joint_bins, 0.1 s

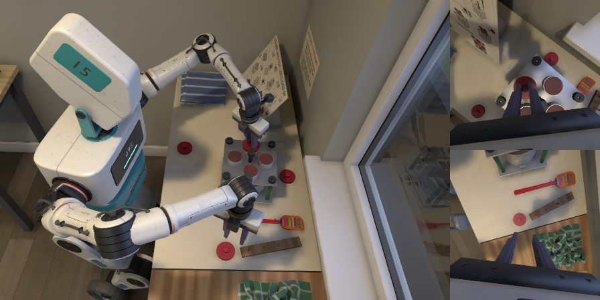R joints 127 17 -125 77 -50 80 145, 520 -121 192, 0 0 -100, 98 -17 0, 40. L joints 118 44 -106 98 99 -95 110, 492 267 181, 10 18 -98, 87 -50 0, 18. Torso joints 254. Base. Camera 558 -571 1172, -12 61 -78, 97 25 5

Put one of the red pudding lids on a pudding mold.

128 128 128 128 128 128 128 80 128 128 128 128 128 128 128 0 128 128 128 128
